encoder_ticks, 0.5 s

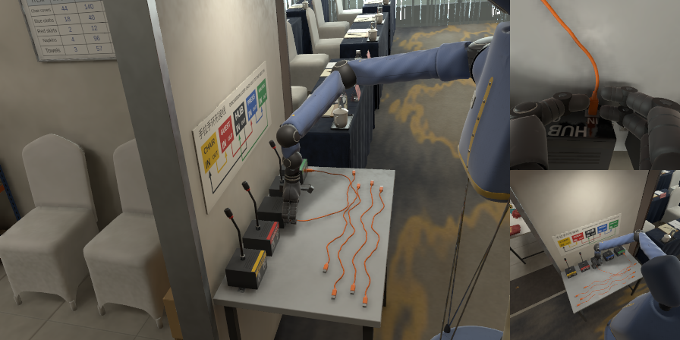R joints 80 30 -101 93 -69 -12 65, 785 -111 31, 7 5 -100, 7 100 5, 14, tips 0 -19 159, 15 18 160, -15 18 160. Torso joints 828. Base. Camera 531 1491 1085, 21 -87 -45, -98 -18 -10
2953,2392,894,3101,1259,1909,2790,14,0,-19,159,15,18,160,-15,18,160,828,0,0,2048

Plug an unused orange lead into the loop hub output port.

2973,2421,900,3174,1227,1898,2911,28,0,-26,159,15,25,160,-15,25,160,828,0,0,2048
